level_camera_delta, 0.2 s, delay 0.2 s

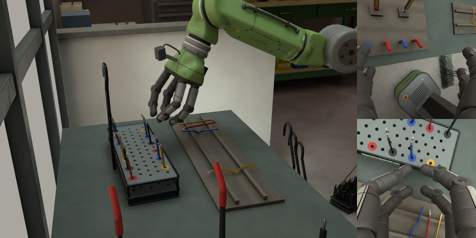R -40 312 812, -45 88 -15, -53 -13 84, 11, tips 18 -13 147, 18 13 147, -18 13 147, -18 -13 147. L 293 254 365, -49 81 33, -7 -41 91, 126, tips 18 74 147, 18 -74 147, -18 -74 147, -18 74 147. Base. Camera 394, -1 37 93, 100 3 0

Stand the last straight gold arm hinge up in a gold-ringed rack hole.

R526489547546415523497t500501500i500498500m500498500r500502500 L500500500
